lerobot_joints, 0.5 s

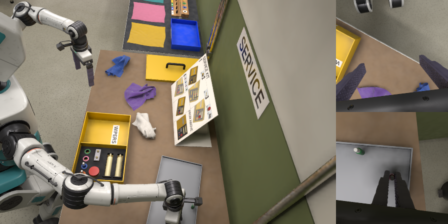R joints -40 109 18 54 -70 67 -154, 422 -740 35, 14 -19 -97, -79 -61 0, 13. L joints 117 20 -93 88 -65 97 -110, 437 55 184, 0 0 -100, 0 100 0, 128. Torso joints 239. Base. Camera 67 -891 1131, 47 44 -77, 78 -61 13
{"right_j1.pos": -40.3, "right_j2.pos": 108.8, "right_j3.pos": 17.8, "right_j4.pos": 54.5, "right_j5.pos": -70.4, "right_j6.pos": 67.2, "right_j7.pos": -154.2, "right_grip.pos": 10, "left_j1.pos": 117.1, "left_j2.pos": 19.7, "left_j3.pos": -93.1, "left_j4.pos": 88.4, "left_j5.pos": -64.6, "left_j6.pos": 96.7, "left_j7.pos": -110.4, "left_grip.pos": 100, "t1.pos": 238.9, "forward.pos": 0.0, "left.pos": 0.0, "turn_left.pos": 0.0}

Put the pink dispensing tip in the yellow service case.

{"right_j1.pos": -28.4, "right_j2.pos": 109.0, "right_j3.pos": 14.1, "right_j4.pos": 59.0, "right_j5.pos": -74.9, "right_j6.pos": 73.7, "right_j7.pos": -148.8, "right_grip.pos": 7, "left_j1.pos": 117.2, "left_j2.pos": 19.7, "left_j3.pos": -93.1, "left_j4.pos": 88.4, "left_j5.pos": -64.6, "left_j6.pos": 96.7, "left_j7.pos": -110.4, "left_grip.pos": 100, "t1.pos": 238.8, "forward.pos": 0.0, "left.pos": 0.0, "turn_left.pos": 0.0}
